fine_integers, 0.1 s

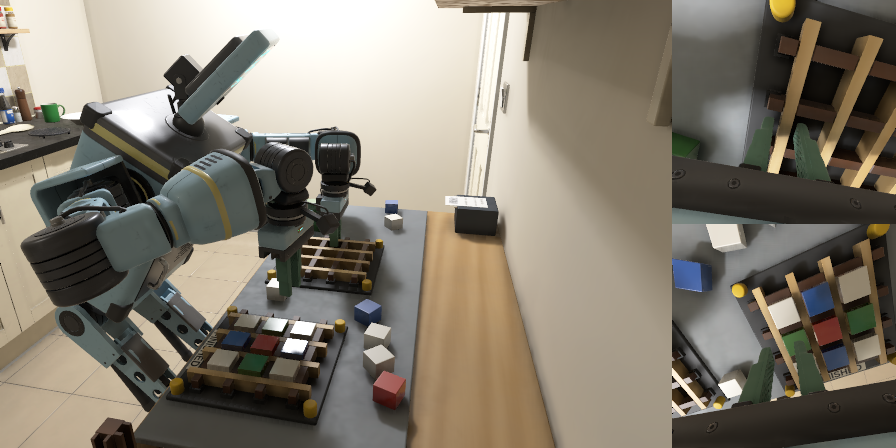R 461 -299 992, 1 0 -100, -16 -99 0, 24. L 456 81 904, 0 0 -100, 1 -100 0, 24. Base. Camera 691 -970 1406, -20 90 -39, 98 22 0
46080,-29898,99207,-31295,2462,-114,2413,45630,8069,90448,31413,91,74,2414,0,0,0

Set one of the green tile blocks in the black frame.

46068,-29905,99220,-31294,2463,-119,2413,45605,8121,92495,31414,91,75,2414,-11,0,1
